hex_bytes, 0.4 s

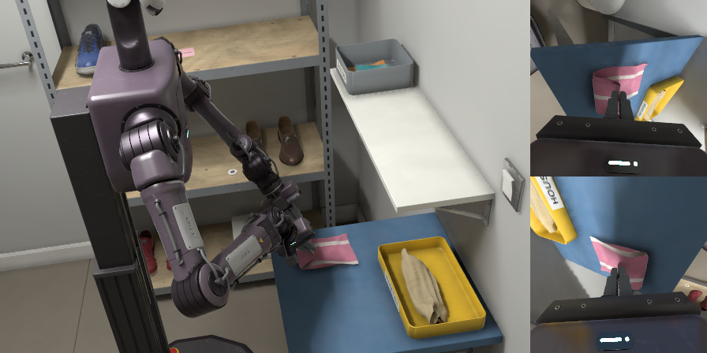R 18 1130 1275, 46 79 41, -84 54 -10, 3. L 1 1132 1380, 54 79 -28, 84 -53 10, 3. Base. Camera 1207, -5 57 82, 100 9 0

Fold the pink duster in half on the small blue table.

8536C28E7632813898FFF86293C8CD9D07F475FFFF800800800
